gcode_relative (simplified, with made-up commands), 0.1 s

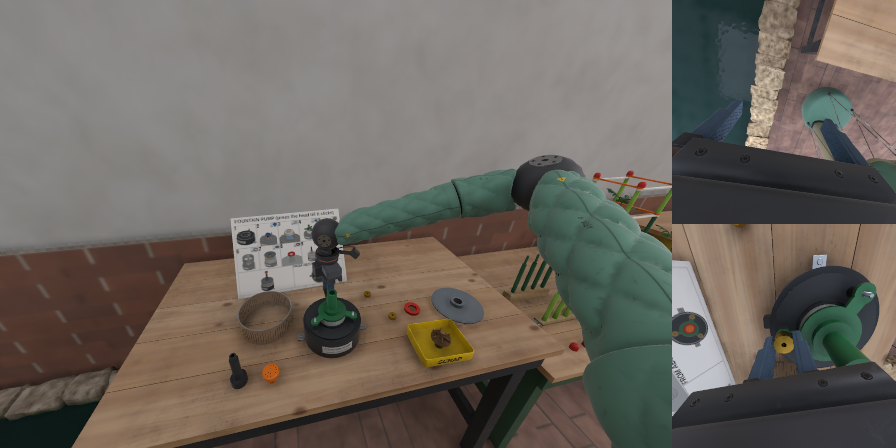R 727 -120 114, 0 -1 -100, -98 -19 0, 25. L 387 578 342, 0 0 -100, 0 -100 0, 110. Base. Camera 149 -16 641, 88 -19 -44, -21 -98 0

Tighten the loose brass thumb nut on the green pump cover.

T1 G91 G1 X0.0 Y0.0 Z0.0 A0.0 B0.0 C0.0 S0.0
